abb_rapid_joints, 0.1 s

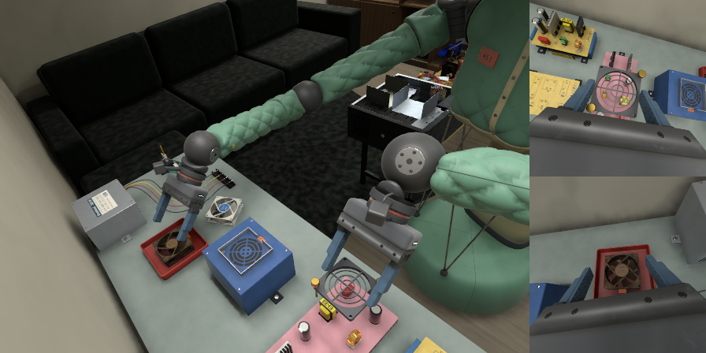R joints 67 14 -52 65 -134 58 11, 1115 8 83, 66 36 -66, 48 -88 0, 93. L joints 100 61 -97 114 -125 79 77, 831 370 182, 62 22 -75, 34 -94 0, 79. Torso joints 545. Camera 991 620 670, -16 -74 -65, -93 34 -15
T_ROB_R: MoveAbsJ [67.2,14.2,-52.5,65.3,-133.7,58.1,11.4], vmax, fine, tool0;
T_ROB_R: g_MoveTo 92.8;
T_ROB_L: MoveAbsJ [100.3,60.8,-96.7,114.3,-124.9,79.0,77.3], vmax, fine, tool0;
T_ROB_L: g_MoveTo 78.5;
Set_torso [544.8];

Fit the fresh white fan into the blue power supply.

T_ROB_R: MoveAbsJ [68.0,15.6,-50.5,63.7,-116.7,62.8,-11.7], vmax, fine, tool0;
T_ROB_R: g_MoveTo 95.8;
T_ROB_L: MoveAbsJ [100.3,60.8,-96.7,114.3,-124.9,78.9,77.2], vmax, fine, tool0;
T_ROB_L: g_MoveTo 68.6;
